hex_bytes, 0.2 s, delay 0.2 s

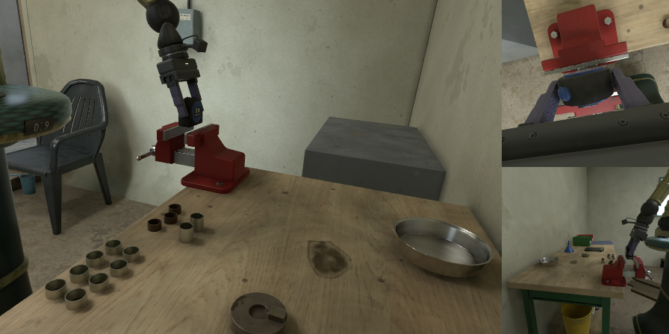R -138 152 834, 32 94 -11, -33 0 -95, 71. Camera 320, 2 33 94, 100 -7 0

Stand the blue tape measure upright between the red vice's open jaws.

790800921800800800711
